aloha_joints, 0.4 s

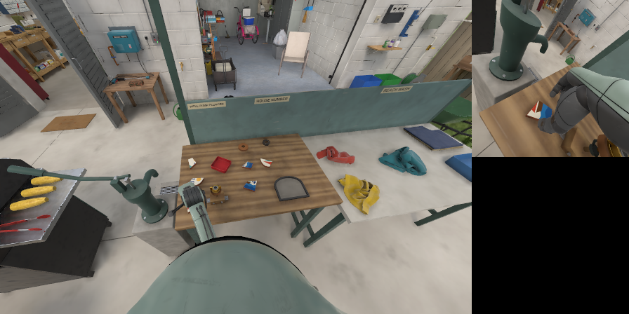R joints -23 0 118 3 -80 -5, 506 215 63, 0 0 -100, 88 47 0, 40, tips 20 16 149, 20 97 150, 8 52 90, -14 49 80. Torso joints 713. Base. Camera 109 -5 842, 67 -5 -74, -7 -100 0
[-0.402, -0.006, 2.051, 0.056, -1.404, -0.079, 0.35, 0.020, 0.016, 0.149, 0.020, 0.097, 0.150, 0.008, 0.052, 0.090, -0.014, 0.049, 0.080, 0.713, 0.000, 0.000, 0.000]

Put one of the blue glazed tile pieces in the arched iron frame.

[-0.396, -0.015, 2.032, 0.066, -1.378, -0.095, 0.35, 0.019, 0.015, 0.149, 0.020, 0.096, 0.150, 0.008, 0.052, 0.090, -0.014, 0.048, 0.079, 0.713, 0.000, 0.000, 0.000]
